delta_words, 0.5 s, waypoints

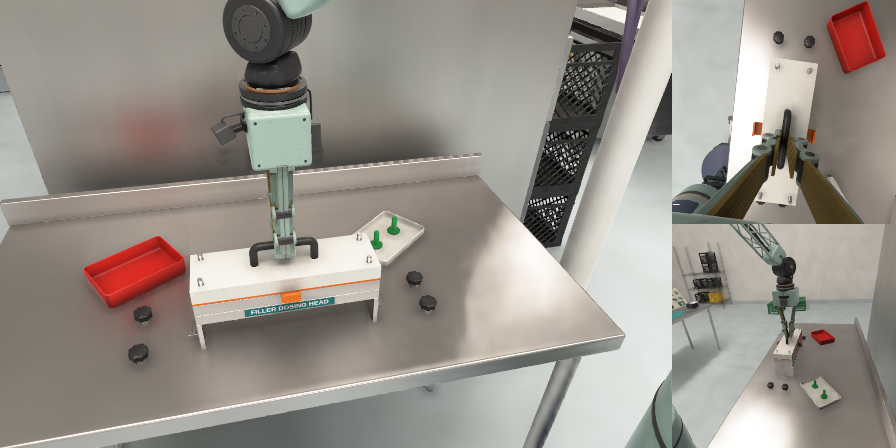R -80 485 647, 0 100 0, -22 0 98, 12. Base. Camera 1505, 1 57 82, 100 -1 0

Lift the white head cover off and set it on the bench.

R left 1 up 54 away 5 close 12 B500500500
